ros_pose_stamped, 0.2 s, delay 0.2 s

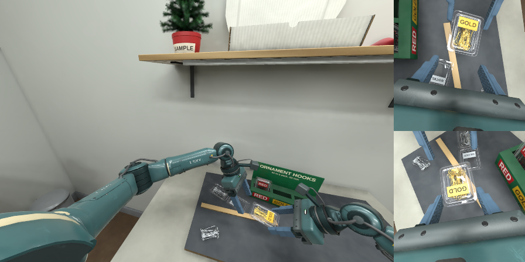R 480 -75 90, 12 69 -71, 99 -17 0, 68. L 500 29 105, -9 -49 -87, -98 18 0, 82. Base. Camera 112 40 548, 82 40 -41, 44 -90 0
right_pose: {position: {x: 0.4800, y: -0.0747, z: 0.0902}, orientation: {x: -0.708, y: -0.596, z: -0.291, w: 0.242}}
right_gripper: {position: 0.0676}
left_pose: {position: {x: 0.5003, y: 0.0293, z: 0.1050}, orientation: {x: 0.619, y: -0.741, z: 0.165, w: 0.199}}
left_gripper: {position: 0.0824}
base: {forward: 0.0000, left: 0.0000, turn_left: 0.000}

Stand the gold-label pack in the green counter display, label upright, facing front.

right_pose: {position: {x: 0.4990, y: -0.0812, z: 0.1199}, orientation: {x: -0.653, y: -0.686, z: -0.274, w: 0.164}}
right_gripper: {position: 0.0639}
left_pose: {position: {x: 0.5003, y: 0.0295, z: 0.1048}, orientation: {x: 0.619, y: -0.741, z: 0.165, w: 0.199}}
base: {forward: 0.0000, left: 0.0003, turn_left: 0.000}
